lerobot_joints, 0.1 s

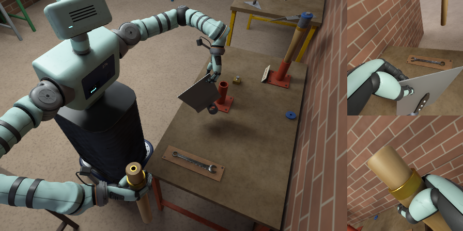R joints 69 101 -62 110 -159 -21 -6, 566 -265 1044, 12 98 -16, 99 -14 -9, 0, tips 11 33 100, 19 48 101, 4 40 102. L joints 61 83 -33 103 136 -87 33, 504 270 950, -35 -21 -91, -81 56 18, 0, tips 13 -35 104, 17 -43 104, 5 -45 105. Torso joints 158. Base. Camera 790 -454 1657, -34 52 -78, 86 52 -3
{"right_j1.pos": 68.8, "right_j2.pos": 101.3, "right_j3.pos": -62.2, "right_j4.pos": 109.8, "right_j5.pos": -159.3, "right_j6.pos": -21.2, "right_j7.pos": -5.9, "right_grip.pos": 0, "right_thumb_x.pos": 11.3, "right_thumb_y.pos": 32.6, "right_thumb_z.pos": 100.1, "right_index_x.pos": 18.6, "right_index_y.pos": 48.4, "right_index_z.pos": 101.1, "right_middle_x.pos": 4.3, "right_middle_y.pos": 40.4, "right_middle_z.pos": 101.8, "left_j1.pos": 60.7, "left_j2.pos": 83.3, "left_j3.pos": -32.6, "left_j4.pos": 102.7, "left_j5.pos": 135.8, "left_j6.pos": -86.8, "left_j7.pos": 32.8, "left_grip.pos": 0, "left_thumb_x.pos": 12.7, "left_thumb_y.pos": -35.4, "left_thumb_z.pos": 104.1, "left_index_x.pos": 17.3, "left_index_y.pos": -43.4, "left_index_z.pos": 104.4, "left_middle_x.pos": 4.9, "left_middle_y.pos": -44.5, "left_middle_z.pos": 104.5, "t1.pos": 158.1, "forward.pos": 0.0, "left.pos": 0.0, "turn_left.pos": 0.0}

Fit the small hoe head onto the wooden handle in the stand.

{"right_j1.pos": 69.1, "right_j2.pos": 101.6, "right_j3.pos": -62.5, "right_j4.pos": 110.1, "right_j5.pos": -160.0, "right_j6.pos": -21.0, "right_j7.pos": -5.5, "right_grip.pos": 0, "right_thumb_x.pos": 16.0, "right_thumb_y.pos": 58.6, "right_thumb_z.pos": 87.1, "right_index_x.pos": 17.2, "right_index_y.pos": 38.6, "right_index_z.pos": 97.9, "right_middle_x.pos": 4.2, "right_middle_y.pos": 32.7, "right_middle_z.pos": 97.9, "left_j1.pos": 61.0, "left_j2.pos": 83.5, "left_j3.pos": -32.6, "left_j4.pos": 102.6, "left_j5.pos": 136.3, "left_j6.pos": -87.2, "left_j7.pos": 33.0, "left_grip.pos": 1, "left_thumb_x.pos": 19.3, "left_thumb_y.pos": -70.9, "left_thumb_z.pos": 80.8, "left_index_x.pos": 15.6, "left_index_y.pos": -20.7, "left_index_z.pos": 89.9, "left_middle_x.pos": 4.1, "left_middle_y.pos": -32.8, "left_middle_z.pos": 98.1, "t1.pos": 158.8, "forward.pos": 1.1, "left.pos": -1.2, "turn_left.pos": 0.0}
